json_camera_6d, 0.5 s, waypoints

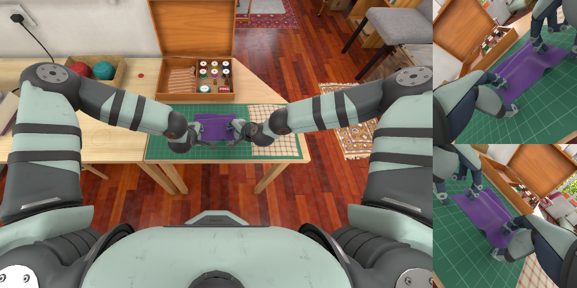R 61 -33 689, -22 45 87, -23 -89 40, 40, tips 12 13 105, 20 66 105, 5 66 105, -9 34 55. L -64 -24 686, 15 41 90, 3 91 -42, 40, tips 13 -13 105, 20 -65 105, 5 -66 105, -8 -34 55. Base. Head 0 62. Camera 1367, 0 -47 -89
{"right": {"position": [0.061, -0.033, 0.689], "rotation": [-0.949, 0.107, -0.296, -0.225, -0.888, 0.400], "gripper": 0.040, "thumb": [0.012, 0.013, 0.105], "index": [0.020, 0.066, 0.105], "middle": [0.005, 0.066, 0.105], "ring": [-0.009, 0.034, 0.055]}, "left": {"position": [-0.064, -0.024, 0.686], "rotation": [0.988, -0.094, -0.124, 0.033, 0.906, -0.423], "gripper": 0.040, "thumb": [0.013, -0.013, 0.105], "index": [0.020, -0.065, 0.105], "middle": [0.005, -0.066, 0.105], "ring": [-0.008, -0.034, 0.055]}, "base": [0.000, 0.000, 0.000], "head": [-0.001, 1.084]}

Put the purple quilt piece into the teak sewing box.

{"right": {"position": [0.060, -0.039, 0.692], "rotation": [-0.960, 0.062, -0.273, -0.185, -0.874, 0.450], "gripper": 0.041, "thumb": [0.013, 0.012, 0.105], "index": [0.020, 0.066, 0.105], "middle": [0.005, 0.066, 0.105], "ring": [-0.009, 0.034, 0.056]}, "left": {"position": [-0.064, -0.032, 0.689], "rotation": [0.988, -0.099, -0.120, 0.032, 0.885, -0.464], "gripper": 0.041, "thumb": [0.013, -0.012, 0.105], "index": [0.020, -0.065, 0.105], "middle": [0.005, -0.066, 0.105], "ring": [-0.008, -0.034, 0.056]}, "base": [0.000, 0.000, 0.000], "head": [-0.001, 1.083]}
